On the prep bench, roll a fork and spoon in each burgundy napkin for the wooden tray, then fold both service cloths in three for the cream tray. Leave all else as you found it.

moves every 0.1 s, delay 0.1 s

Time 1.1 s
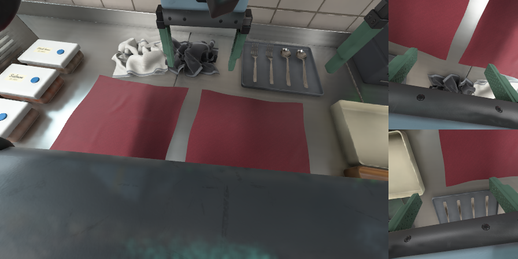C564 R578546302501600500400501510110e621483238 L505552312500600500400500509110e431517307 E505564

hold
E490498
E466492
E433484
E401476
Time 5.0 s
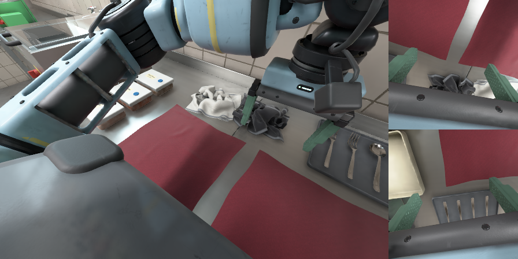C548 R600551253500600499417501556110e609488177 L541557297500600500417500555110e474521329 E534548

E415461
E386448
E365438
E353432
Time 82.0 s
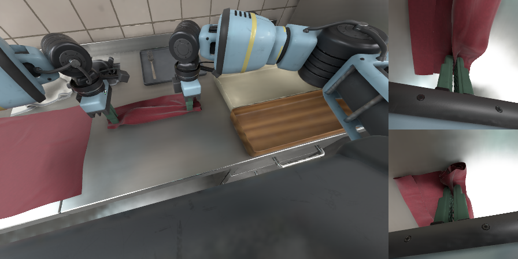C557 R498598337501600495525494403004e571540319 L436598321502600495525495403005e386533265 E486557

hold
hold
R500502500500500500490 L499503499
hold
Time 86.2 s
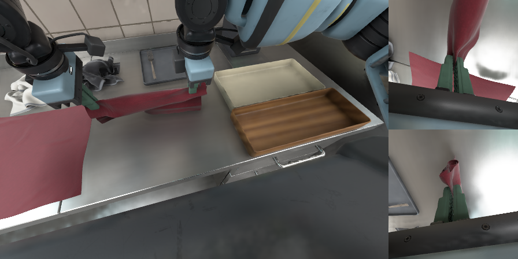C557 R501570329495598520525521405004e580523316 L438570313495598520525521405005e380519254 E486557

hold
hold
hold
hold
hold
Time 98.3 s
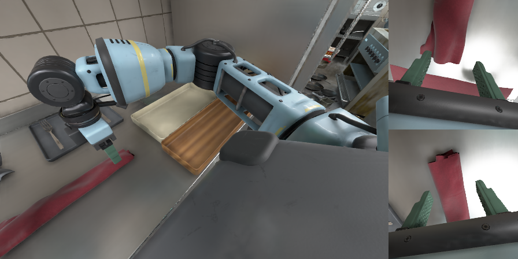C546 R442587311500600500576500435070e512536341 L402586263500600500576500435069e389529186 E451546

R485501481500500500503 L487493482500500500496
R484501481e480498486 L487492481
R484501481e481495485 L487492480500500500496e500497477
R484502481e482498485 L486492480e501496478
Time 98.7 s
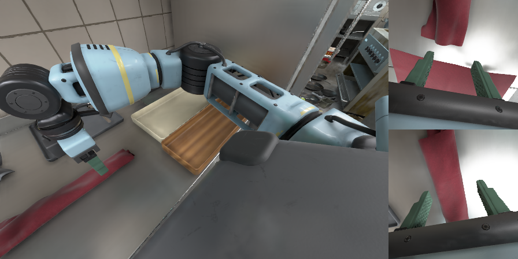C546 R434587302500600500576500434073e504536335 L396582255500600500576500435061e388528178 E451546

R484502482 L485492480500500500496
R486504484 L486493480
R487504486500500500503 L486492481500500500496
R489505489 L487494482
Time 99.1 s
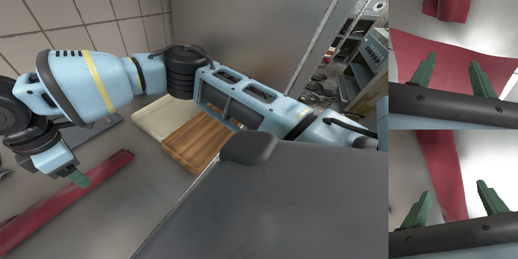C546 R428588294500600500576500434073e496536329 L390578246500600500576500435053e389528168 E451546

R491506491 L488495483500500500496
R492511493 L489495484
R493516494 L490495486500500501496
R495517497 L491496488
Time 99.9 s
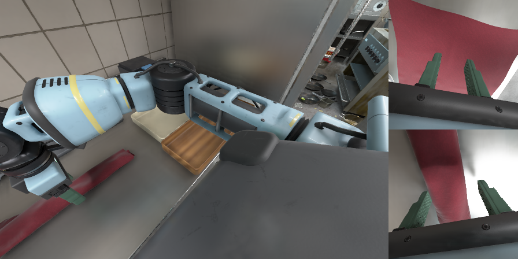C546 R422598289500600500576500435076e491542324 L381574233500600500576500435038e390529157 E451546

R500508500 L496499495
R500505500 L498499497
L499500499500500500497
R500501500
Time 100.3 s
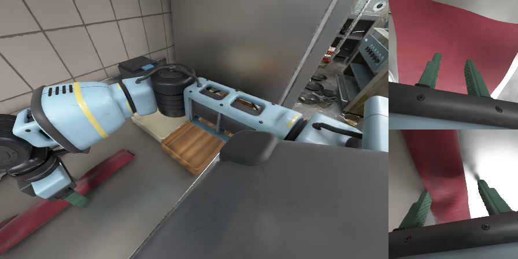C546 R422602289500600500576500435076e491544324 L379574231500600500576500435038e390529155 E451546

hold
hold
hold
hold
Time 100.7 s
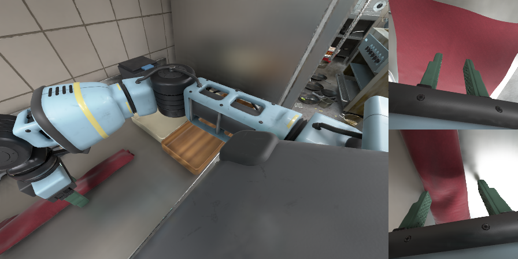C546 R422602289500600500576500435076e490544324 L379574231500600500576500435035e390529155 E451546

R500501500500500500496
hold
R500501500500500499496
hold
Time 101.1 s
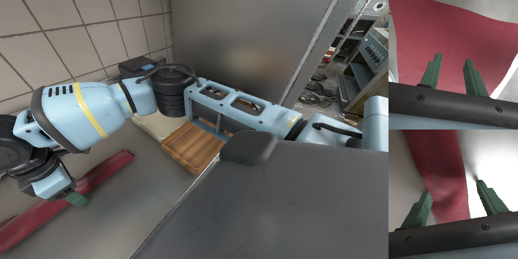C546 R422602289500600501576501434068e491544324 L379574231500600500576500435035e390529155 E451546

R500501500499500500497
hold
R501501500500500500496
hold
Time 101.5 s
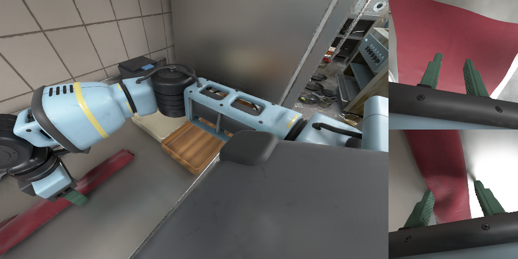C546 R422602289500600500576500434061e491544324 L379574231500600500576500435035e390529155 E451546

R500501500500500499496
hold
R500501499500499500497
hold
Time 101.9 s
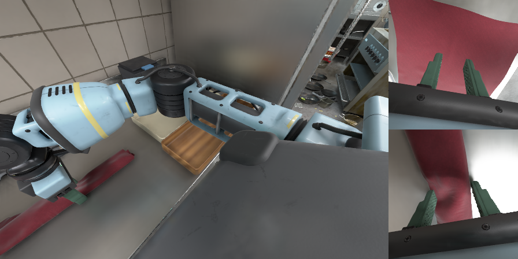C546 R422602289500600500576500435055e490544324 L379574231500600500576500435035e390529155 E451546

R500501500499500500496
Re500497500
R501501500500500499496
hold
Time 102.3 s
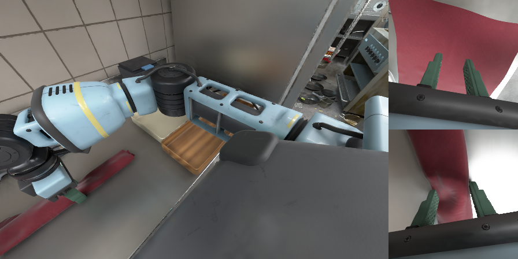C546 R422602289500600500576500435047e491543324 L379574231500600500576500435035e390529155 E451546

R500501500500500500497
hold
R500501500500500500497
R500501500500500500490
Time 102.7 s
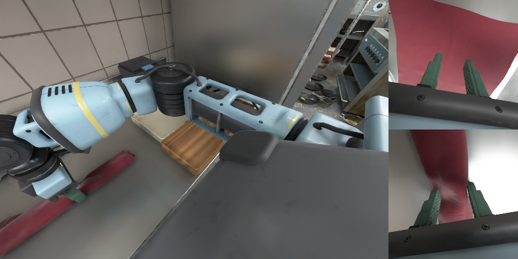C546 R422602289500600501576501435041e490543324 L379574231500600500576500435035e390529155 E451546

hold
R500501499499500499509
hold
hold
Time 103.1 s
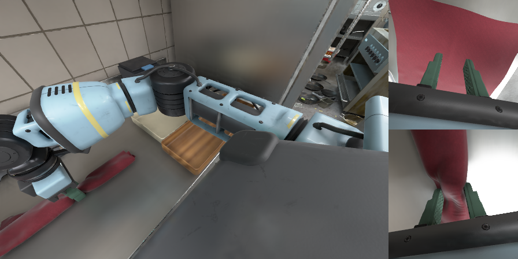C546 R422602289500600500576500435034e490543324 L379574231500600500576500435035e390529155 E451546

hold
R500501500500500500496
hold
R499501500500500500496
hold
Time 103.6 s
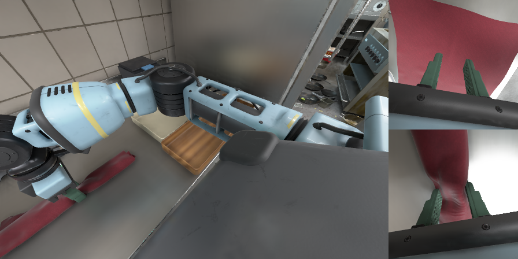C546 R422602289500600500576500435039e490543324 L379574231500600500576500435035e390529155 E451546

R500501500500500500497
hold
hold
R500501500500500500496
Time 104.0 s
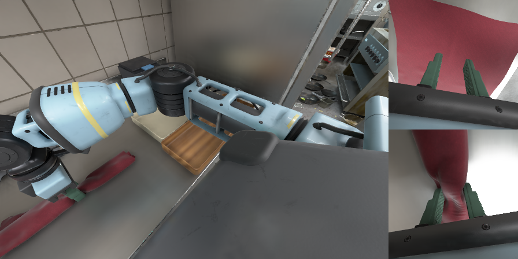C546 R422602289500600500576500435033e490543324 L379574231500600500576500435035e390529155 E451546

hold
R500501500499500500496
hold
R500501500500501500496
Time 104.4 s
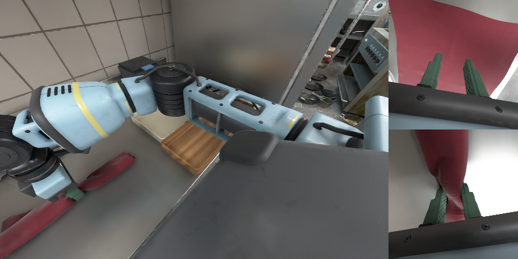C546 R422602289500600500576500435025e490543324 L379574231500600500576500435035e390529155 E451546

hold
hold
R500501500500499499496
hold
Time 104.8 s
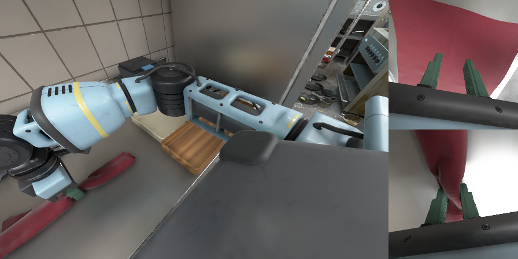C546 R422602289500600500575500434022e490543324 L379574231500600500576500435035e390529155 E451546

R500501500500500500496
hold
R500501500500500500496
hold
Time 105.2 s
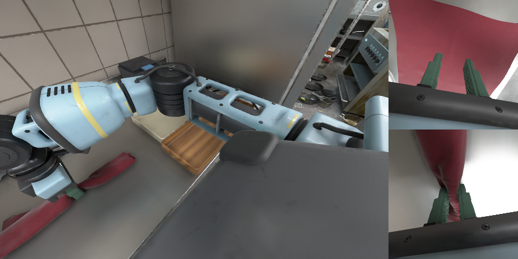C546 R422602289500600500576500435016e490543324 L379574231500600500576500435035e390529155 E451546

R500501500499500500497
hold
hold
R499501500500500500497
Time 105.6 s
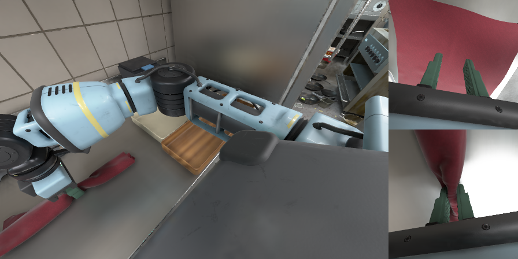C546 R422602289500600500576500435013e490543324 L379574231500600500576500435035e390529155 E451546

R499501500500500500497
R500501500500500500497
hold
hold
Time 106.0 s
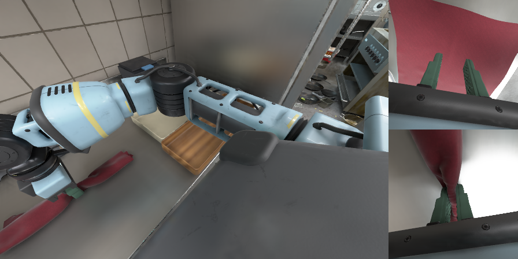C546 R422602289500600500576500435011e490543324 L379574231500600500576500435035e390529155 E451546

hold
hold
hold
hold
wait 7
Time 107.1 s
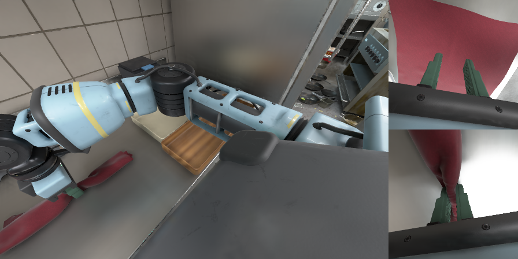C546 R422602289500600500576500435011e490543324 L379574231500600500576500435035e390529155 E451546

hold
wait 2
R500496500
R500490500
R500486500500500500497
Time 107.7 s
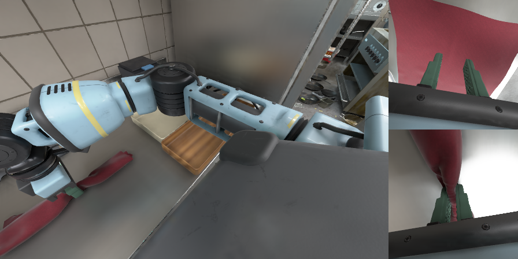C546 R422601289500600500576500435010e491543324 L379574231500600500576500435035e390529155 E451546

R501483500
R501481501
R501480501
R502480501
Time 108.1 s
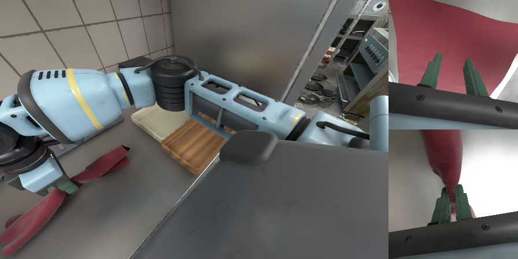C546 R422593289500600500576500435009e491539324 L379574231500600500576500435035e390529155 E451546

R503480501
R505480503
R508481506e507488506
R514483509e512487511 Le501496498
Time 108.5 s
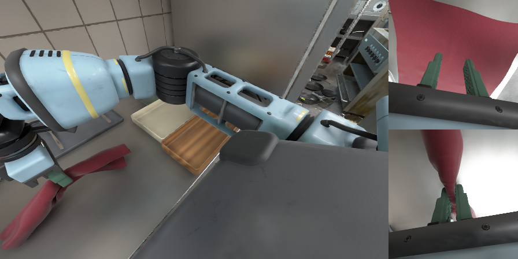C546 R424584290500600500576500435009e492535325 L379574231500600500576500435035e390529155 E451546

R519484512
R522485515
R523488516
R522489514
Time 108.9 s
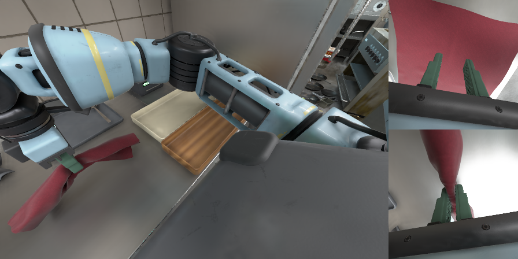C546 R433577296500600500576500435009e499531331 L379574231500600500576500435035e391528155 E451546

R518492511
R510495506
hold
R500500500
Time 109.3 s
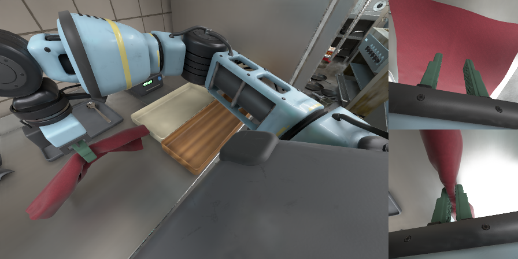C546 R439574300500600499576500435009e506530336 L379574231500600500576500435035e391528154 E451546

hold
hold
hold
hold
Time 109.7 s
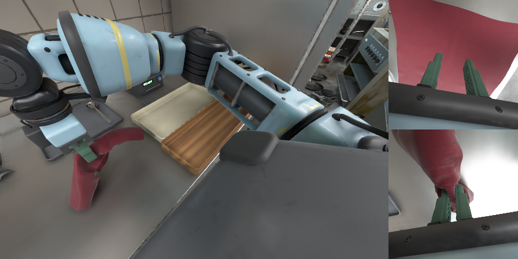C546 R439574300500600500576500435009e506530336 L379574231500600500576500435035e391528155 E451546

hold
hold
hold
hold
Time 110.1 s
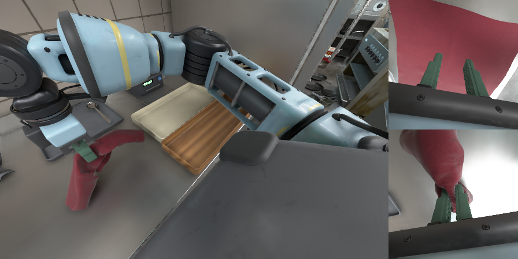C546 R439575300500600500576500435009e506530336 L379574231500600500576500435035e391528155 E451546

hold
hold
hold
hold
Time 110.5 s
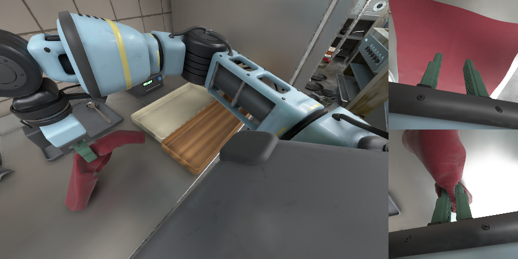C546 R439575300500600500576500435009e506530336 L379574231500600500576500435035e391528155 E451546

hold
hold
hold
hold
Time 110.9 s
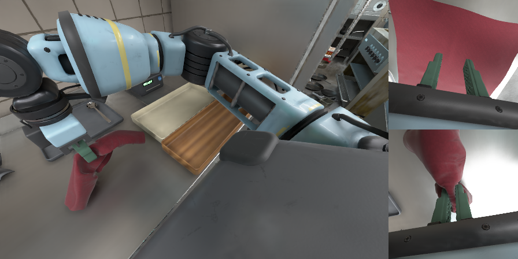C546 R439575300500600500576500435009e506530336 L379574231500600500576500435035e391528155 E451546

hold
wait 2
R501502502
R503504504
R503506504
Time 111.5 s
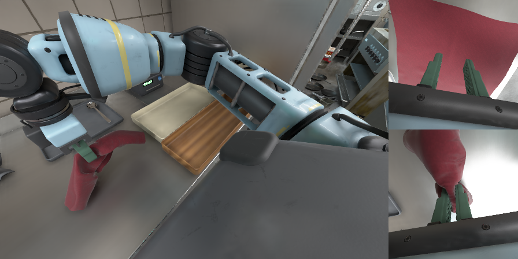C546 R439575300500600500576500435009e506530336 L379574231500600500576500435035e391528155 E451546

R503506504
R503507504
R503508504
R503509503
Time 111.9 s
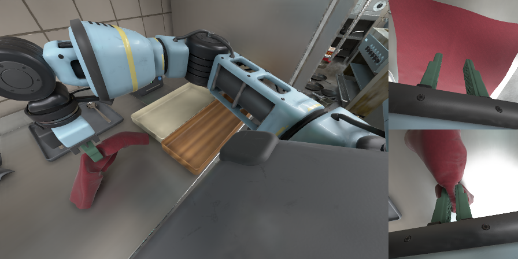C546 R441578302500600500576500435009e508532338 L379574231500600500576500435035e391528155 E451546

R502510503e503500502
R501511502e503501502
R501511500e500506501
R500512499e500507501
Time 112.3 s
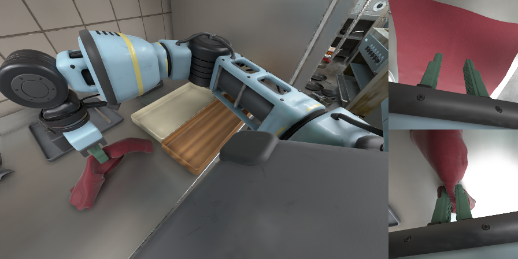C546 R441582303500600500576500435009e509533339 L379574231500600500576500435035e391528155 E451546

R499512499
R499513499
R499514498
R498513497
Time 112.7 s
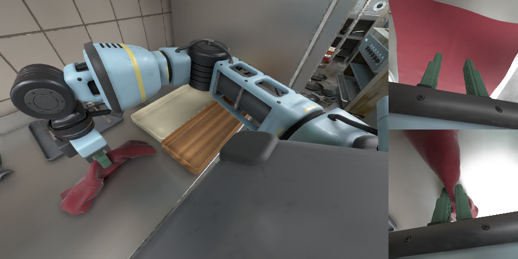C546 R441588303500600500576500435009e509536339 L379574231500600500576500435035e391528155 E451546

R498512497
R498512498
R498511498
R498510498
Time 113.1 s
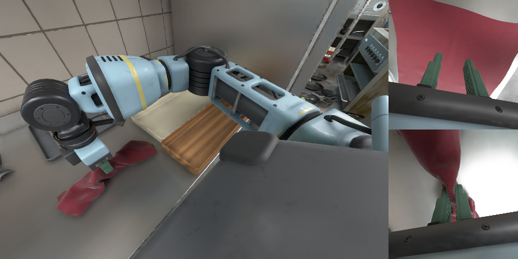C546 R441594302500600500576500435009e508539339 L379574231500600500576500435035e391528155 E451546

R498509497
R498508497
R497507497
R498507498
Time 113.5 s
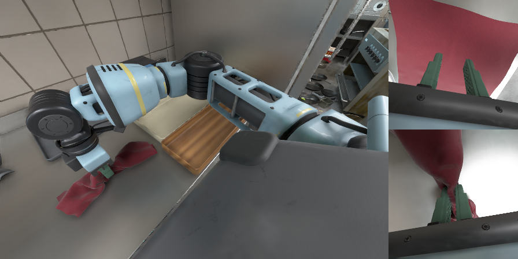C546 R440597301500600500576500435009e507541338 L379574231500600500576500435035e391528155 E451546

R499508498
R499505498
hold
hold
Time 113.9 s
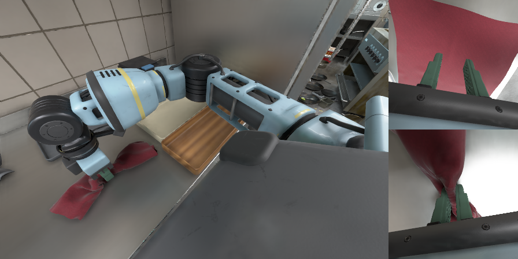C546 R439600300500600500576500435010e506543337 L379574231500600500576500435035e391528155 E451546

hold
hold
E511503
E536512
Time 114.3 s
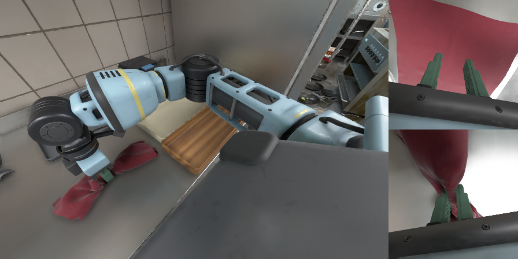C546 R439600300500600500576500435011e506543337 L379574231500600500576500435035e391528155 E451546

R500499500500500500506 E567524
E592534
E600537
E588532
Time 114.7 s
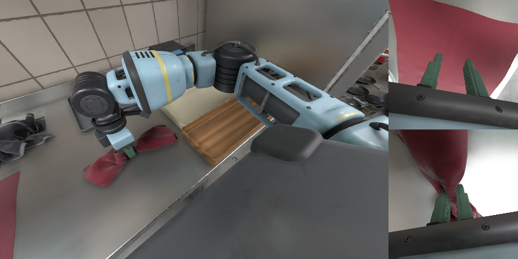C551 R457598313500600500559500419011e530541334 L383572260500600500558500419035e376526183 E465551

E558521
hold
hold
hold
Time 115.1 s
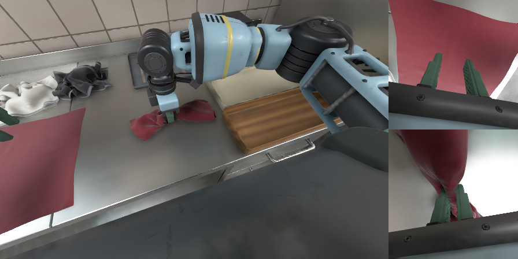C557 R483596325500600500532500405011e560539323 L397570296500600500531500405035e367524225 E482557

hold
hold
hold
R500502500500500500510
R500503500500500500533
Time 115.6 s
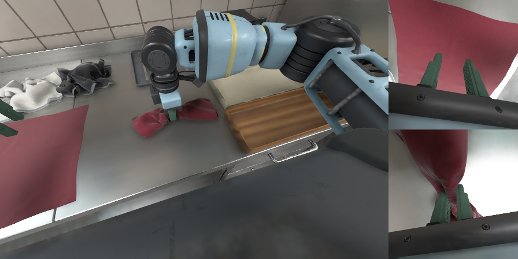C557 R484596325500600500530500405014e561539322 L397570297500600500530500405035e367524227 E483557

hold
hold
hold
R500499500
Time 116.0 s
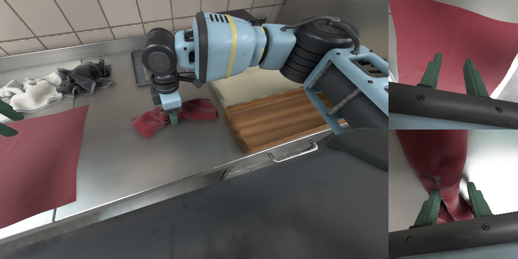C557 R484597325500600500530500405044e561539322 L397570297500600500530500405035e367524227 E483557

R500494500
R500487501500500500503
R501483501
R502482500500500500503e501486499
